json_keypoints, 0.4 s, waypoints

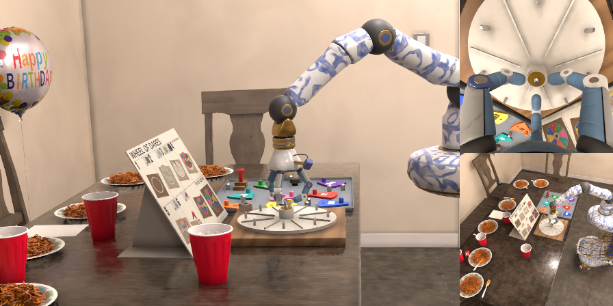R 567 263 837, 0 0 -100, 96 29 0, 40, tips 0 -28 133, 24 14 133, -24 14 133. Base. Camera 403 2193 1292, 16 -97 -16, -99 -15 -5
{"arm": {"points": [566.4, 262.9, 956.6, 537.9, 254.8, 836.5, 595.3, 271.9, 836.7], "thumb": [0.0, -27.6, 132.9], "index": [24.3, 14.1, 133.1], "middle": [-24.3, 14.0, 133.2]}, "base": [0.0, 0.0, 0.000]}

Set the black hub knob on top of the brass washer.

{"arm": {"points": [567.4, 220.5, 995.6, 538.5, 212.3, 875.5, 596.4, 229.6, 875.6], "index": [24.4, 14.3, 133.0], "middle": [-24.4, 14.1, 133.1]}}
